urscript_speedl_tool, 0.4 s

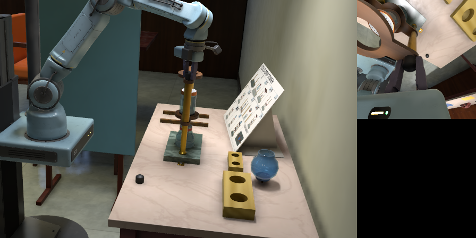R 75 388 1483, 0 100 0, 67 0 -74, 26. Camera 702, 3 35 94, 100 -7 0

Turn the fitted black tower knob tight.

speedl(in_tool([-0.022, -0.007, 0.000, 0.00, 0.00, 1.65]), a=5)
rq_move(128)
